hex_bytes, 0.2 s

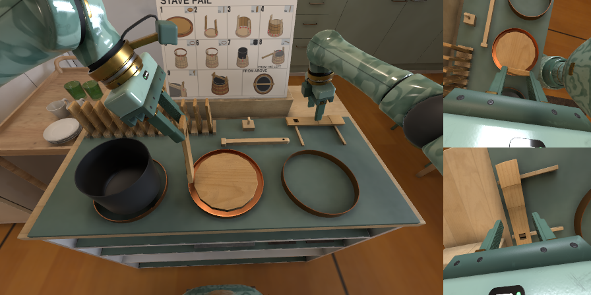R 315 410 488, 26 97 1, 3 0 -100, 58. L -82 249 249, 47 88 1, 3 0 -100, 39. Base. Camera 486, 0 78 62, 100 0 0

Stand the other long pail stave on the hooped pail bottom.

7B38038DE8008008007847C280385B80B800806BC5800800800
